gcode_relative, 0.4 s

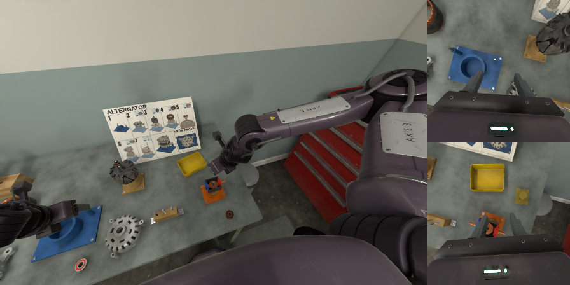R 439 -124 148, 40 16 -91, 36 -93 0, 48. L 410 392 145, 42 8 -90, 17 -99 0, 70. Base. Camera 130 -6 658, 64 -21 -74, -30 -95 1

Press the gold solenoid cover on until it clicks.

T1 G91 G1 X41.8 Y-26.3 Z-24.2 A-0.5 B0.3 C-15.6 S48.0
